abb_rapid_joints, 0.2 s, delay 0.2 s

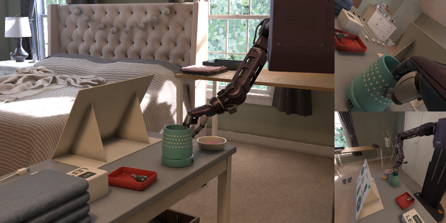R joints 59 71 -119 109 -55 -30 130, 405 -242 103, 30 16 -94, 87 36 34, 1, tips 12 32 104, 18 46 105, 3 45 105, -9 36 47, -18 35 43. Torso joints 788. Base. Camera -30 1165 516, 34 -91 -22, -94 -35 -1
MoveAbsJ [59.0,70.6,-118.7,109.1,-55.1,-30.3,130.3], vmax, fine, tool0;
g_MoveTo 1.0;
Set_thumb [12.0,31.9,103.8];
Set_index [18.3,45.9,104.7];
Set_middle [2.6,45.1,105.0];
Set_ring [-8.8,35.6,46.9];
Set_little [-18.1,34.9,42.9];
Set_torso [788.4];
Set_base [0.0,0.0,0.0];

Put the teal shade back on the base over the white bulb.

MoveAbsJ [59.3,70.5,-118.9,109.0,-54.0,-30.1,129.2], vmax, fine, tool0;
g_MoveTo 3.2;
Set_thumb [12.1,29.9,103.8];
Set_index [18.5,48.2,104.9];
Set_middle [2.0,47.4,105.1];
Set_ring [-8.5,35.4,47.0];
Set_little [-17.8,34.8,42.9];
